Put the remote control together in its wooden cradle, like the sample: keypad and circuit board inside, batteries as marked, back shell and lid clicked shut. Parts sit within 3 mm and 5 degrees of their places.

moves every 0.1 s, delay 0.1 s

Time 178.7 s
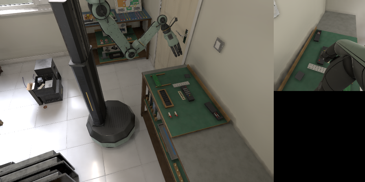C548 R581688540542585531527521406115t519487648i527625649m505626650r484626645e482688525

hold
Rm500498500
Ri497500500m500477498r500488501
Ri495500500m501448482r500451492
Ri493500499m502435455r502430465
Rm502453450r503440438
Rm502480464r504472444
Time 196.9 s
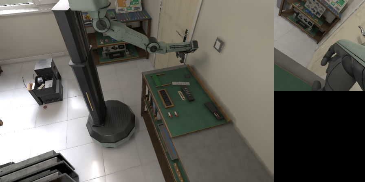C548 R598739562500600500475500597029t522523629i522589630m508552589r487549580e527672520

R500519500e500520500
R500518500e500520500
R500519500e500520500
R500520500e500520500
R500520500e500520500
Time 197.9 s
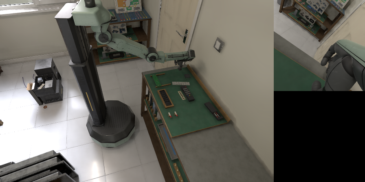C548 R598759562500600500475500597029t522523629i522589630m508552589r487549580e527692520

hold
hold
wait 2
R500499500
R500494500e500494500
R500487500e500486500
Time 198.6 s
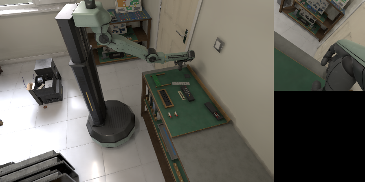C548 R598758562500600500475500597029t522523629i522589630m508552589r487549580e526693520

R500480499e500481500
R499475499e500480500
R499475500e500479500
R500477500e500478500
R500478500e500478500
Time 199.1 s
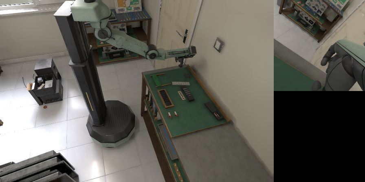C548 R598746562500600500475500597029t522523629i522589630m508552589r487549580e526682520

R500479500e501478500
R500479500e501478500
R500479500e501478500
R500480500e500478500
R500485500e501478500
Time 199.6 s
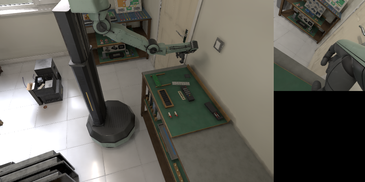C548 R598734562500600500475500597029t522523629i522589630m508552589r487549580e526670520

R500493500e501487500
hold
hold
hold
hold
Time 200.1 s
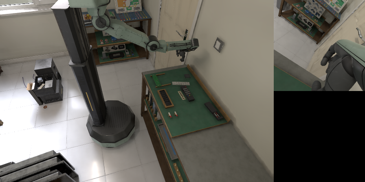C548 R598732562500600500475500597029t522523629i522589630m508552589r487549580e526667520

R499501496503506499500
R499503493506513498500
R497505490509517497500
R497505489510519496500
R496506488510520496500
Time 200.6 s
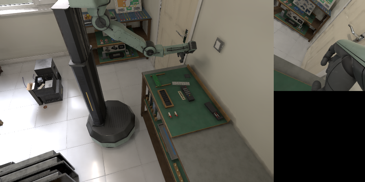C548 R598732560504600507491493599029t522523629i522589630m508552589r487549580e519678516

R495506488510522495500
R495507487511524493500
R495508487511525491500
R494508487510525490500
R494509486509527491500
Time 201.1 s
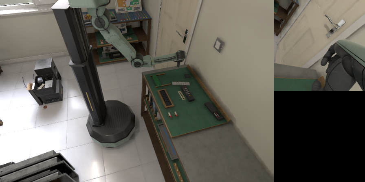C548 R597736553524595522534470589029t522523629i522589630m508552589r487549580e489704508

R494509485508529491500
R494510485508530493500
R494510485508531495500
R495508487507528496500
R496506489507523497500
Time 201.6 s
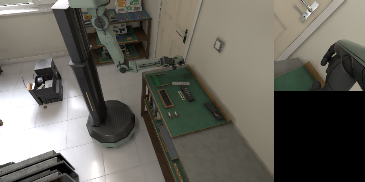C548 R595741544545588517570453554029t522523629i522589630m508552589r487549580e463713509

R498505491506520499500
R498506491506518500500
R498505492507516500500
R498504492507516501500
R498504492507516501500
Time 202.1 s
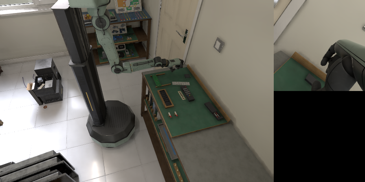C548 R594743539550586512583449523029t522523629i522589630m508552589r487549580e456715509

R498505491507515501500
R498505492507515501500
R499505492507516501500
R498505492507516502500
R498505491506518502500
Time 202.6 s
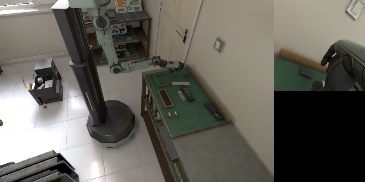C548 R593746534551586508586450487029t522523629i522589630m508552589r487549580e453715510

R499505490505520502500
R499505490506521503500
R499507488506525505500
R499508486505529507500
R499507486504530509500
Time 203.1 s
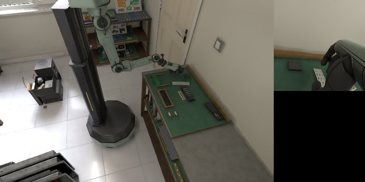C548 R592750527547588498574459447029t522523629i522589630m508552589r487549580e460714514

R499507487504530511500
R500507487505529514500
R501507487506529515500
R501507486507528515500
R500507486509528514500
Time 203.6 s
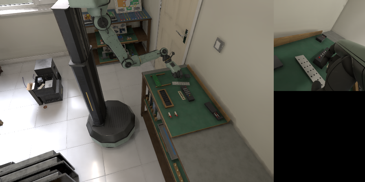C548 R591754519522597488540479411029t522523629i522589630m508552589r487549580e483705522

R499506486510528512500
R499506487510525511500
R499507490508518508500
R500507494505511505500
R500504498503505502500
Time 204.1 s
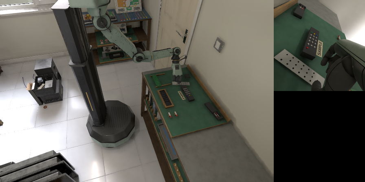C548 R590758513502600498500498400029t522523629i522589630m508552589r487549580e502694523

hold
hold
hold
R500507500
R500514500500500501500
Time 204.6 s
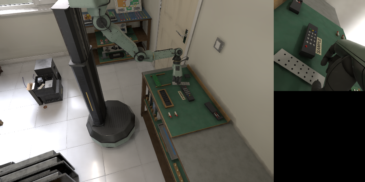C548 R589759513501600500498500400029t522523629i522589630m508552589r487549580e502693523

R500515500
R500513500
R500511500
R500508500
R500505500
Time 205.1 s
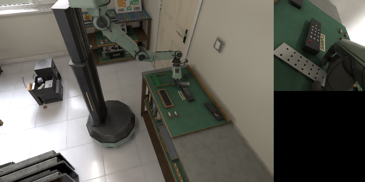C548 R589766513499600500498500400029t522523629i522589630m508552589r487549580e504692523

hold
hold
Rt500501500i500499501
Rt500504500i500496501
Rt500504500
Rt500505500i500495500
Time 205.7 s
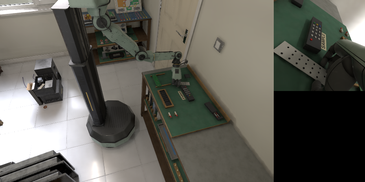C548 R589767513500600500498500400025t522525629i522587631m508552589r487549580e504692523

Rt500504500i500495500
Ri501495500
Rt500499499i500499499
Rt500501499i500498499m500500498r500500498
Rt500502499i500497499m500500496r500500496
Rt500503499
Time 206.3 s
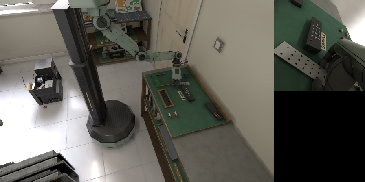C548 R589767513500600500498500400021t522528628i523582630m508552589r487549579e504692523

Rt501503499i501496499m500500496r500500496
Ri501495499m500500496r500500497
Rm500500496r500500497
R500499499m500500496r500501497
R500490499499499499500
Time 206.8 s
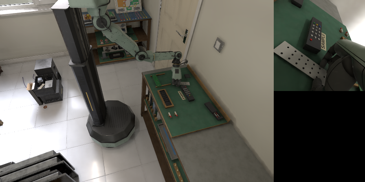C548 R589767513500600500498500400019t523529629i523582631m508552582r487549573e504692523

R499481498499497498500m500501497r500501497
R496481494497493496500
R493484490494489493500
R491486489493487491500
R490487486493485490500
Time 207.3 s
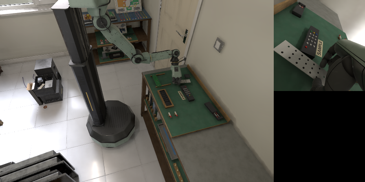C548 R588759510507600496508495400019t523530629i523582631m508553578r487550570e495699521

R489488484493484488500
R488488483493483487500
R487487480494481487500
R485487476494479487500
R484488473493477488500
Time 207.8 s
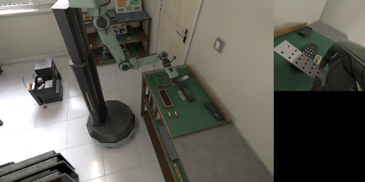C548 R583751499533594490538477410019t523529629i523582631m508553578r487550570e462714511

R483490471491475491500
R484493473490476494500
R487497477490480497500
R490499480490483500500
R491500481491484501500
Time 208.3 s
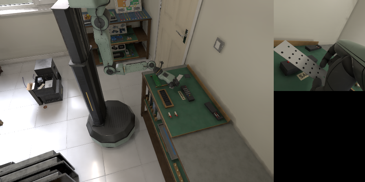C548 R576747485545589493568460439019t523529629i523582631m508553578r487550570e440716507

R492501483493486502500
R492502484495487502500
R493503485496488503500
R493503486496488503500
R494503485496487504500
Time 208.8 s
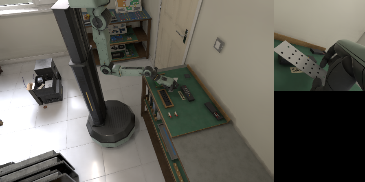C548 R572748477543590494582458461019t523529629i523582631m508553578r487550570e437716508

R494504485497487506500
R494505485498487508500
R494505484499486508500
R494508482499483512500
R493511478498480517500
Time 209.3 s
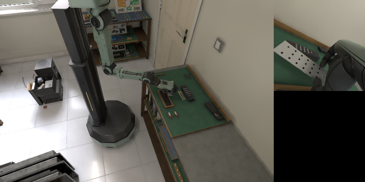C548 R567751468532595500594468489019t523529629i523582631m508553578r487550570e446716504

R492512476497478519500
R493512478497479518500
R494511483497484514500
R496511490498490510500
R498508496499495505500
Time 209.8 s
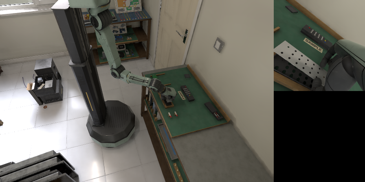C548 R563758457503600501597497525019t523529629i523582631m508553578r487550570e463712492

R499503499499499502500
hold
R500500500
hold
R500503499499499499500
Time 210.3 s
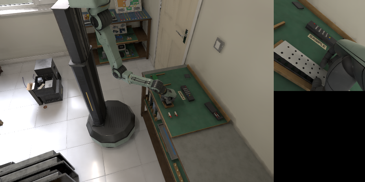C548 R562759457500600500596500527019t523529629i523582631m508553578r487550570e463712491

R499507499498499499500
R499508500498499499500
R500506500t499502499r500501500
Rt499501500i500498499
Rt501500500i500501500r500499500
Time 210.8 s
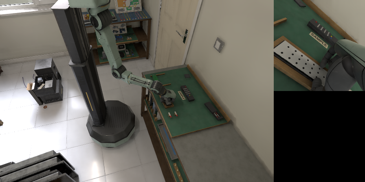C548 R562762456501600498596499528019t523529629i523582631m508553578r487550569e462713492

Rt501499500r500499500
R500500500
Rt500498500i500502500
Rt500497500i500503500
Rt499493500i499506500m500500502r500500502
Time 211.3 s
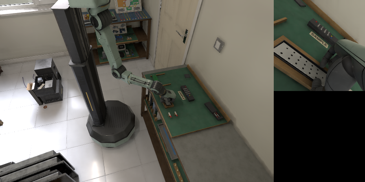C548 R562762456501600498596499528021t523528629i523584631m508553578r487550570e462713492

Rt499492501i499506500m500499506r500499505
Rt498494500m500499508r500499507
Rt499499499m500500507r500499507
Rt500503499i500500499m500500505r500500505
Rm500500503
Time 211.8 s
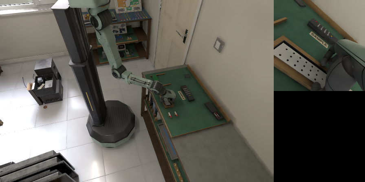C548 R562762456501600498596499528032t521520629i522590631m508552586r487548577e462713492

Rm500500502
Rr500500501
Rt499499502i499501502
R500494500t497495507i498505507
R500486500t498492513i498504511
R500483502500500499500t498491516i498509516
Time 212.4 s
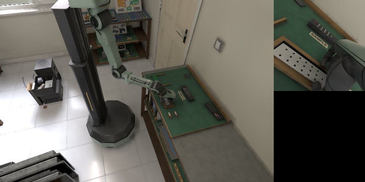C548 R562761456501600498596499528031t521521631i521591633m508552589r487548580e462713492

R499485505t500491513i499509513
R498489508501500499500t502494507
R499494511502500498500
R498498513502500497500t500499500
R498498513502500497500t499499500
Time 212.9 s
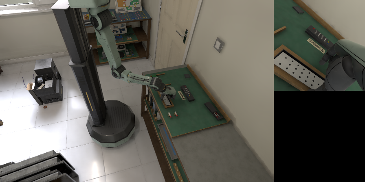C548 R562754460505600499596496528049t521509649i519603650m508552589r487548580e460713494

R498497513502500497500
R498498513502501497500
R499502511502501498500
R500505507501500498500
R500508504
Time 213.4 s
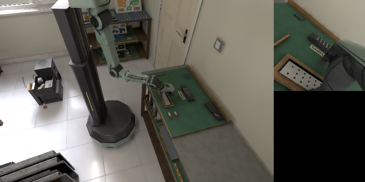C548 R561754467510600502596490527050t520508649i519603650m508552589r487548580e455715497

R500509501
R501506501
R503503501
R505500501
R505499501
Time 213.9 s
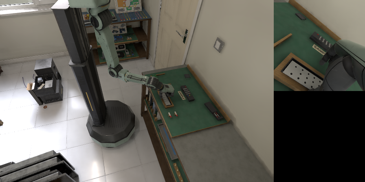C548 R561757468510599502596489527050t520508649i519603650m508552589r487548580e455715498

R504499501
R503500501
R503500501
R503500501
R502499500
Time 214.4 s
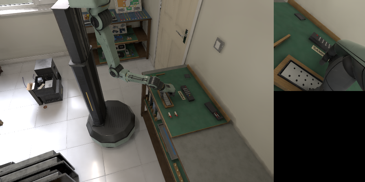C548 R564757469510599502596489527050t520508649i519603650m508552589r487548580e457714497

R501497500
R500495500
R500493500
R500490500
R500487500
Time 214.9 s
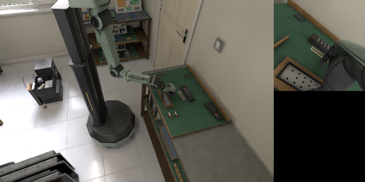C548 R564755469510599502596489527051t520508649i519603650m508552589r487548580e457714497

R500490500
R500495500
hold
hold
R496501509500500498500i500501500
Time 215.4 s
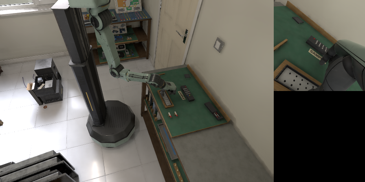C548 R564751469510599502596489527051t520508649i519603650m508552589r487548580e458714496

R491502520499500495500t500503499i500498498
R486503534498501493500t500507494i500494493
R482504544498501492500t501510486i501491487
R480505550498500493500t502511481i502491483
R479505553498500496500t501505489i501497492
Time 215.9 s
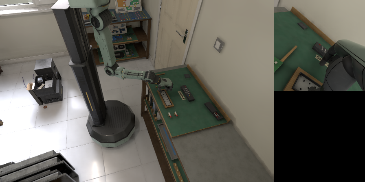C548 R559752482519598500595481527039t520516643i520596643m508552589r487548580e444716505

R480505555499500503500t501503493i502497493
R481505554501500509500i501498497
R484505547502500512500
R488505539503499513500
R492505528502499511500
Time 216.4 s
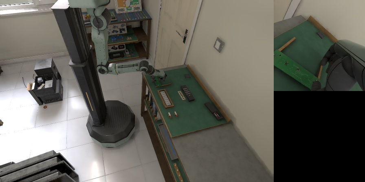C548 R547755513509600498596491527029t522523629i522589630m508552589r487548580e430716507

R495506517502500508500
R498504507
R500501502
R500500500
hold
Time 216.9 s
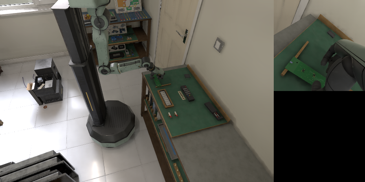C548 R544757519500600500596500527029t522523629i522589630m508552589r487548580e432716507

R500501499
R500507500
R500513500
R500513500500499500500
R500511500
R500511500
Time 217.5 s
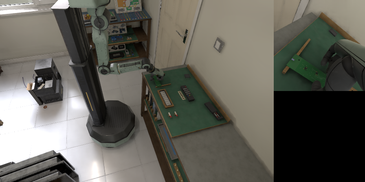C548 R544761519500600501596500527029t522523629i522589630m508552589r487548580e431716507

R499509500
R499505500
hold
hold
Rt500501500i500498500
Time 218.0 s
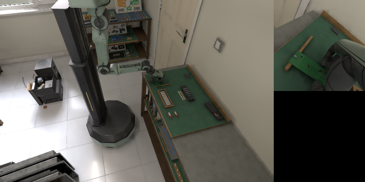C548 R544765519500600501596500528029t522523629i522589630m508552589r487548580e431716507

Rt500504500i500495500
hold
Rt500504500i500495500
Rt500504500i501495500
Ri501495500
Rt500501500i500498500
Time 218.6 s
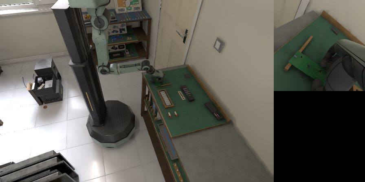C548 R544765519500600501596500528020t522528629i523582630m508552589r487548580e431716507

Rt500500499r500500499
Rt500502499i500497499m500500496r500500496
hold
Rt501504499i501496499m500500496r500500496
Rm500500496r500500497
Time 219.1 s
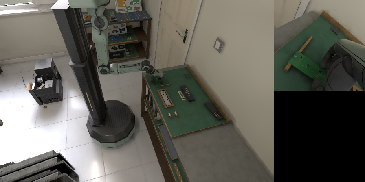C548 R544765519500600501596500528019t522529629i523582631m508553585r487549576e431716507

Rm500500496r500500497
R500499500m500500496r500500497
R501492499m500500496r500501497
R502484495499500498500
R504483482499501494500
